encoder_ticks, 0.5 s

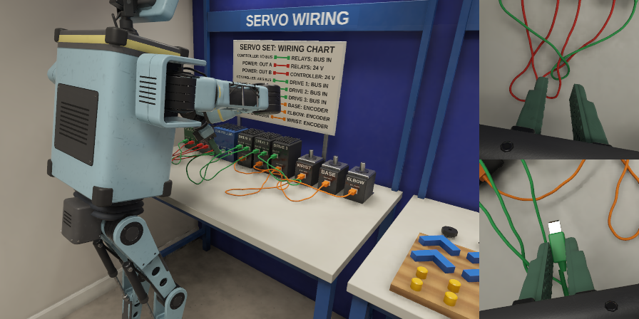R joints 95 14 -104 122 53 -102 136, 366 -54 152, 46 -20 -87, -44 -90 -3, 15. L joints 55 56 -38 131 62 -101 48, 403 275 220, 30 -4 -95, -15 -99 -1, 25. Torso joints 498. Base. Camera -538 -928 566, 72 60 -34, 64 -77 2
3124,2211,867,3440,2653,889,3594,15,2670,2690,1612,3539,2758,899,2591,25,498,0,0,2048

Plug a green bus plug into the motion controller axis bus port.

3113,2085,864,3129,2615,1105,3257,0,2670,2691,1613,3539,2759,899,2591,25,497,0,0,2048
